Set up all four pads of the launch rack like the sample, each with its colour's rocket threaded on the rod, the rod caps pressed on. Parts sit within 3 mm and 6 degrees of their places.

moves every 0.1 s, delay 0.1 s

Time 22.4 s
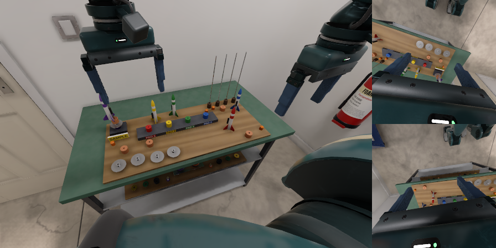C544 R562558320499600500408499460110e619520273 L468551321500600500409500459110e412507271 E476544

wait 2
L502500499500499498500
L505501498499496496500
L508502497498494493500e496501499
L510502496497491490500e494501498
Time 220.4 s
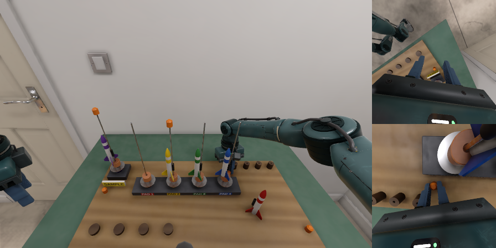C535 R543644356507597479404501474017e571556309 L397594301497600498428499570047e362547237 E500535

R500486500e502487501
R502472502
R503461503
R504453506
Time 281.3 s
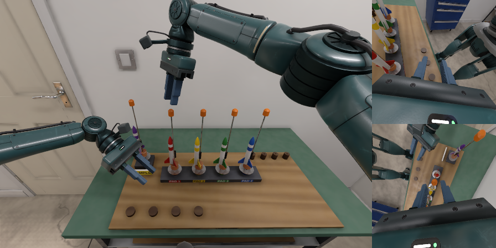C535 R484555353479597488449499586033e546521306 L471600322581553476471501404027e378555279 E500535

L513473529499465492500e486489482
L512469536500468493500e493489491
L510467542501472494500e499488500
L508468543501480496500
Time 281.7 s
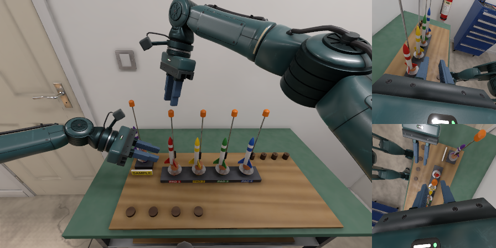C535 R484556353479597489449499586033e546521306 L475587337588544517518501402026e375550275 E500535

L506474538500488497500
L504481529
L502489518501498499500
L500495508501499500500
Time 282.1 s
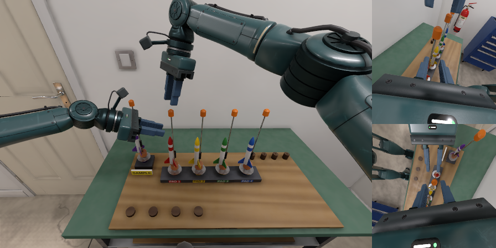C535 R484555353479597488449499586033e546521306 L477578350587541527529501404026e378547280 E500535

L500499502
hold
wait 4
L500501500
hold
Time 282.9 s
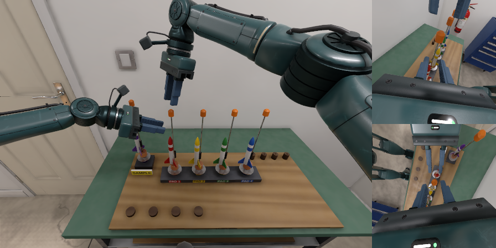C535 R484555353479597488449499586033e546521306 L477578350587541527529501404026e379547280 E500535

hold
hold
R500506500 L506502502
R500512500 L512505504
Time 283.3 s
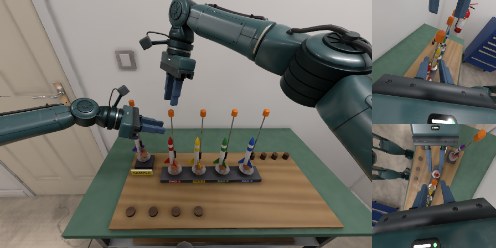C535 R484556353479597489449499586033e546521306 L478578350587541527529501404026e379547281 E500535

R501518500 L516508505
R500520500e507505503 L518509505
R500518500 L516508505
R500514500 L513506504
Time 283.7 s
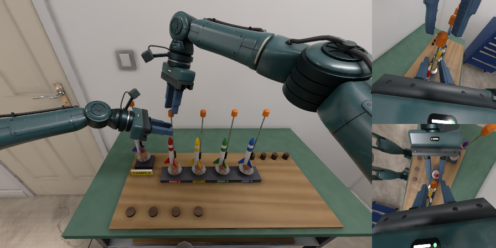C535 R484565353479597488449499586033e549524307 L485582353587541527529501404026e384549286 E500535

R500508500 L507504502
hold
hold
R500500499500500500467 L500500500500500500474
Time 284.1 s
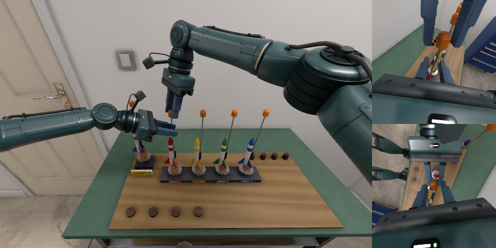C535 R484567353479597489449499586033e550525308 L487583353587541527529501404026e385549287 E500535

hold
R500500500
hold
hold
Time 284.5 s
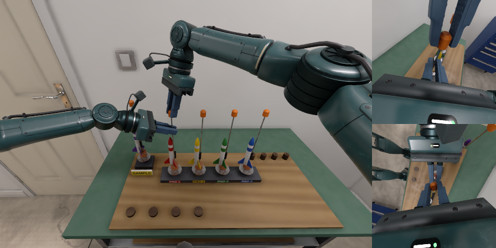C535 R484567353479597489450499586017e550525308 L487583353587541527529501404003e385549287 E500535

hold
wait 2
R499498500
R499497500
R500495500
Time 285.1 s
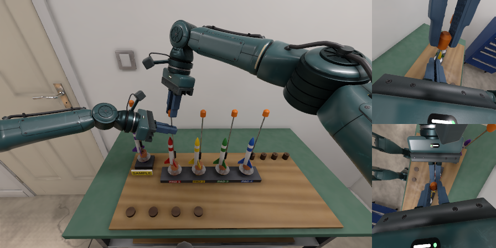C535 R484566353479597489450499586017e549525308 L487583353587541527529501404002e385549287 E500535

R500494500 L501502500
R500493500
R499491500 L500505500
R499490500501500501500
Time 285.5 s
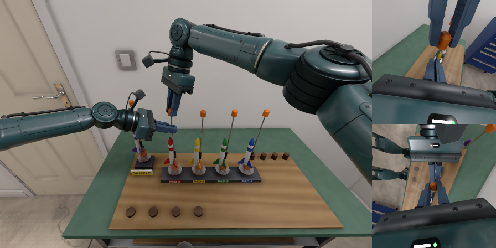C535 R484565353479597489450499586017e549525308 L487582353587541527529501404002e385549287 E500535

R500489500 L501508499
R500488500
R501490500
hold
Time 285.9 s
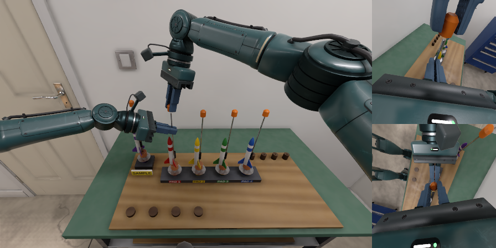C535 R484561353478597490449498586017e549523307 L487583353587541527529501404002e385549288 E500535

R501502501
hold
hold
hold
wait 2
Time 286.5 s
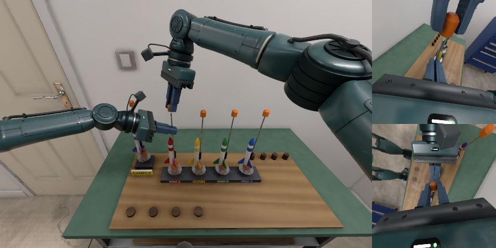C535 R484562353478597489450498586017e549523307 L487583353587541527529501404002e385549288 E500535

R501501501
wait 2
R500501500
hold
L500502500
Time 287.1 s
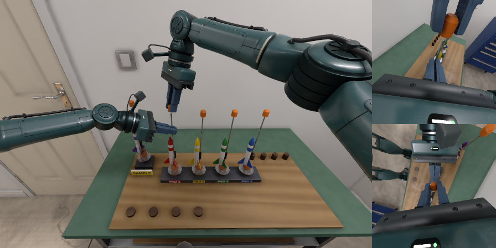C535 R484562353479597489449498586017e549523307 L487583353587541527529501404002e385549288 E500535

L500500500
L500499500500500500523
hold
hold
hold
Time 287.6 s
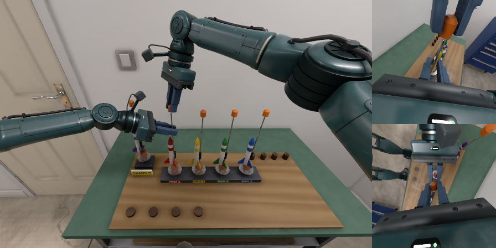C535 R484562353478597489450498586017e549523307 L487583353587541527529501404024e385549287 E500535

hold
hold
R500496500 L497498500
R500490500 L492496498
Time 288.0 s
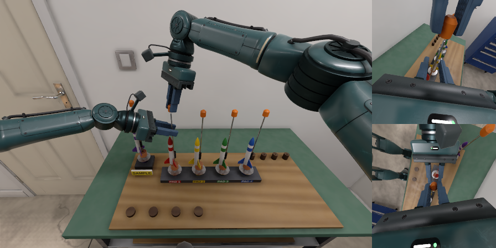C535 R484562353478597489450498586017e549523307 L487583353587541527529501404025e385549287 E500535

R501486499 L485493495
R504485497500501500500 L477489493
R513489494500502500500 L479491494499501503500
R525497490500504500500 L487497496498502507500
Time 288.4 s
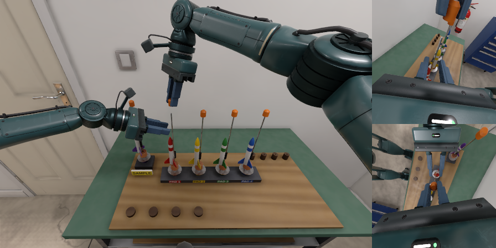C535 R487556351478597490451498587017e552520306 L479579351586543527529501404025e380547282 E500535

R536503485500507500500e550495495 L497505498496503515500e508474508
R544506481499509500500e557496490 L501510499493505524500e521461518
R547506479499510500500e558499486 L502512500492506531509
R547507479499510500500e555502483 L500512501493506534500
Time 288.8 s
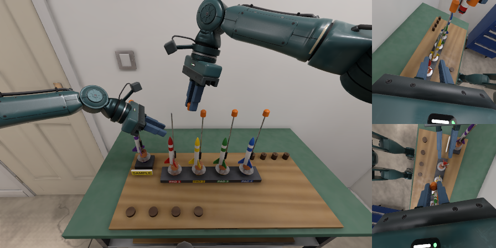C535 R504558344477597493462498593017e575519303 L478582350570570516522500402027e388533288 E500535

R547507479499510500500e552503479 L500511503494505534500
R547508479499509500500 L502510505495505532500
R547508479500509499500 L505507506496504525500
R547508479500510499500 L507505506498503515500
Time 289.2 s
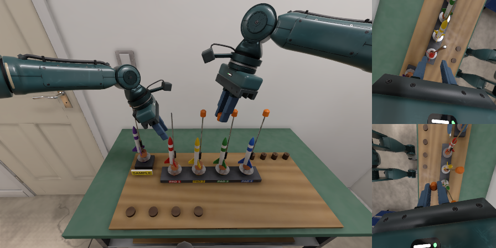C535 R525561335476597496476498597017e597521292 L479586352532594505515501401034e408520298 E500535

R546508479499511500500 L506504504499502507500
R546508479499511500500 L503502502
R546509478499512499500e535510462
R546510478499513499500
